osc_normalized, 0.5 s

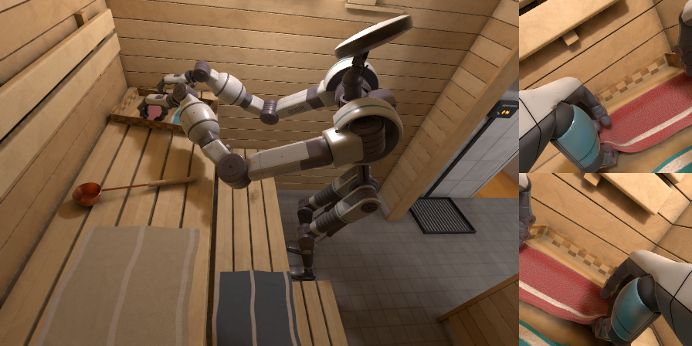R 970 -264 481, 37 3 -93, 93 0 37, 39, tips 21 27 153, 30 88 155, 6 85 154. L 967 -59 483, 36 -4 -93, -93 0 -36, 40, tips 21 -27 153, 30 -88 156, 6 -87 155. Base. Camera 398 991 1230, 1 -72 -69, -99 -11 11

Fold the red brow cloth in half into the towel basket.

[-0.008, 0.000, 0.021, 0.012, 0.015, 0.000, 0.28, 0.000, 0.011, -0.004, 0.001, -0.008, -0.003, 0.000, 0.000, 0.000, -0.006, 0.003, 0.021, 0.000, 0.000, 0.000, 0.28, 0.000, 0.000, 0.000, 0.000, 0.021, -0.007, 0.000, 0.000, 0.000, 0.000, 0.000, 0.000]
